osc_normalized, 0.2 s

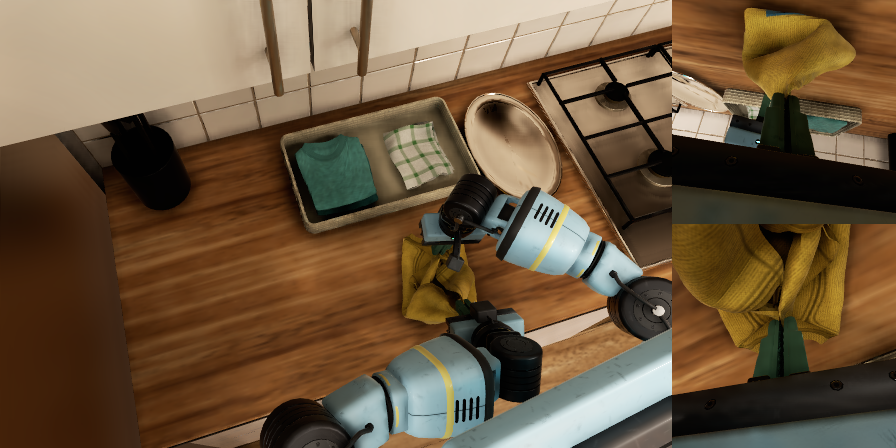R 649 -44 960, 2 7 -100, 21 97 7, 3. L 502 -16 1047, 63 -9 -77, 14 99 0, 2. Base. Camera 325 279 1944, 40 -13 -91, -29 -96 1

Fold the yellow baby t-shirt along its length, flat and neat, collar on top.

[-0.006, -0.004, 0.041, 0.000, 0.000, 0.000, 1.00, 0.000, 0.000, 0.000, 0.000, 0.000, 0.000, 1.00, 0.000, 0.000, 0.000]
